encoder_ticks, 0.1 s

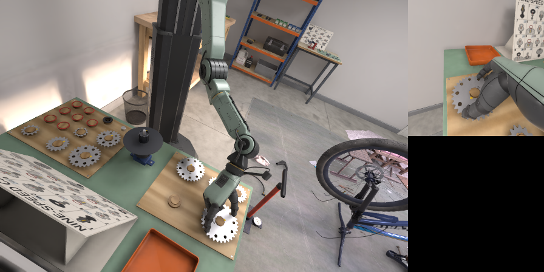R joints 3 28 54 -40 -57 106, 774 -135 26, 47 5 -88, 10 -99 0, 68, tips 20 -3 149, 20 114 150, 8 53 77, -13 50 69. Torso joints 754. Base. Camera 900 -448 637, -56 48 -68, 43 87 26
2078,2368,2665,1590,1402,3254,68,20,-3,149,20,114,150,8,53,77,-13,50,69,754,0,0,2048

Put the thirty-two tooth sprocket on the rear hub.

2078,2360,2705,1604,1378,3230,53,20,19,150,21,91,151,8,54,76,-13,51,68,754,0,0,2048
